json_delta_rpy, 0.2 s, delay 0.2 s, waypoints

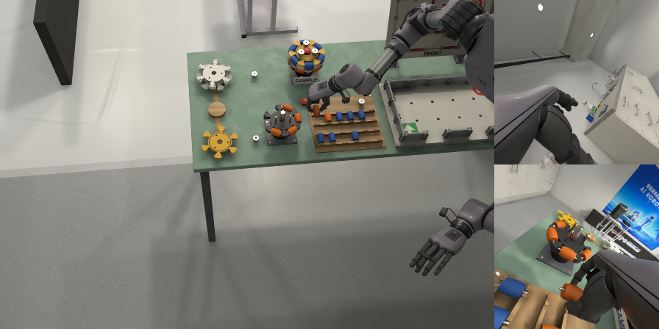R 267 -506 886, -3 2 -100, 77 -64 -3, 11, tips 13 28 124, 22 64 125, 5 44 66, -12 41 58, -27 39 53. L 484 216 1095, 72 25 -65, -69 13 -71, 96, tips 15 12 123, 26 -105 124, 5 -106 125, -16 -106 122, -40 -102 103. Base. Camera 1224 351 2556, -30 -41 -86, -82 57 1

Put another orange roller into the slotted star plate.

{"right": {"position": {"x": 72.5, "y": -24.2, "z": 55.9}, "rotation": {"roll": 4.0, "pitch": 7.8, "yaw": 0.8}, "grip": 0.00, "thumb": {"thumb_x": 2.6, "thumb_y": 11.4, "thumb_z": -2.6}, "index": {"index_x": -1.0, "index_y": -12.7, "index_z": -3.9}, "middle": {"middle_x": 0.0, "middle_y": 1.0, "middle_z": -3.5}, "ring": {"ring_x": 0.0, "ring_y": 0.8, "ring_z": -2.2}, "little": {"little_x": -0.1, "little_y": 1.2, "little_z": -1.9}}, "left": {"position": {"x": 0.2, "y": -0.3, "z": -0.1}, "rotation": {"roll": -0.2, "pitch": 0.3, "yaw": 0.1}}, "base": {"forward": 0.3, "left": -0.4, "turn_left": 0.0}}
